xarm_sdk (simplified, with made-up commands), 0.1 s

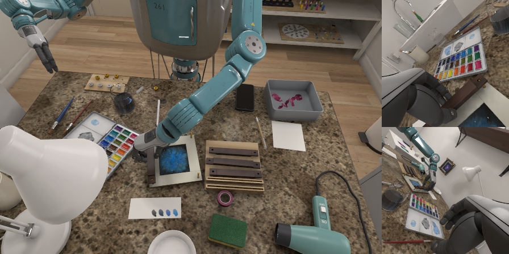R 477 -319 173, 22 26 -94, 61 72 34, 34, tips 15 23 124, 21 71 126, 5 71 125. L 643 100 50, 2 -2 -100, -42 91 -3, 17, tips 15 -32 125, 21 -64 125, 4 -64 125. Base. Camera 946 327 672, -58 -18 -80, -30 95 0
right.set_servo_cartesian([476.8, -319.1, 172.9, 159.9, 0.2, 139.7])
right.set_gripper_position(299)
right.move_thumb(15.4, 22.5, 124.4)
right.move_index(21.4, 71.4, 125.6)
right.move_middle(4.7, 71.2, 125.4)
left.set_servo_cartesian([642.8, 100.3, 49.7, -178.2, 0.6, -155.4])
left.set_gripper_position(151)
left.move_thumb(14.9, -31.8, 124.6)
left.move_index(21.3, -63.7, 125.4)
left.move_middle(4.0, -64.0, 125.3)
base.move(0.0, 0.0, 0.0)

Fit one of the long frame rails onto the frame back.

right.set_gripper_position(304)
right.move_thumb(14.8, 22.0, 125.1)
right.move_index(21.3, 71.2, 125.8)
right.move_middle(4.7, 71.1, 125.3)
left.set_servo_cartesian([642.8, 100.3, 47.7, -178.2, 0.6, -155.4])
left.set_gripper_position(20)
left.move_thumb(16.1, -46.1, 120.2)
left.move_index(20.3, -54.8, 122.9)
left.move_middle(4.2, -59.7, 123.7)
base.move(-0.1, 0.2, 0.0)
